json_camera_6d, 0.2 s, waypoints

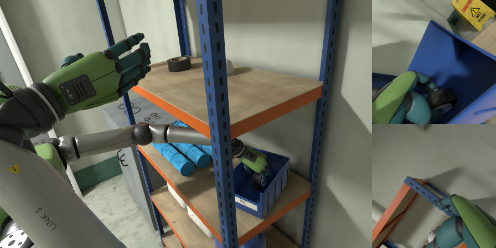R -134 -128 425, 4 -58 81, 96 -19 -18, 96, tips 15 -12 123, 21 106 124, 4 106 125, -13 107 122, -28 104 102. L 292 209 966, 40 64 66, -74 -20 64, 27, tips 15 -24 124, 24 -66 126, 6 -65 126, -10 -43 56, -22 -41 51. Camera 717, -14 -88 -44
{"right": {"position": [-0.134, -0.128, 0.425], "rotation": [-0.262, -0.793, -0.551, 0.964, -0.191, -0.184], "gripper": 0.096, "thumb": [0.015, -0.012, 0.123], "index": [0.021, 0.106, 0.124], "middle": [0.004, 0.106, 0.125], "ring": [-0.013, 0.107, 0.122], "little": [-0.028, 0.104, 0.102]}, "left": {"position": [0.292, 0.209, 0.966], "rotation": [-0.542, 0.744, -0.392, -0.741, -0.201, 0.641], "gripper": 0.027, "thumb": [0.015, -0.024, 0.124], "index": [0.024, -0.066, 0.126], "middle": [0.006, -0.065, 0.126], "ring": [-0.010, -0.043, 0.056], "little": [-0.022, -0.041, 0.051]}}

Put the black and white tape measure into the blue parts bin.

{"right": {"position": [-0.134, -0.128, 0.425], "rotation": [-0.262, -0.793, -0.551, 0.964, -0.191, -0.184], "gripper": 0.096, "thumb": [0.015, -0.012, 0.123], "index": [0.021, 0.106, 0.124], "middle": [0.004, 0.106, 0.125], "ring": [-0.013, 0.107, 0.122], "little": [-0.028, 0.104, 0.102]}, "left": {"position": [0.292, 0.206, 0.966], "rotation": [-0.542, 0.743, -0.393, -0.740, -0.200, 0.642], "gripper": 0.028, "thumb": [0.015, -0.023, 0.124], "index": [0.024, -0.066, 0.126], "middle": [0.006, -0.066, 0.126], "ring": [-0.011, -0.043, 0.056], "little": [-0.021, -0.041, 0.052]}}
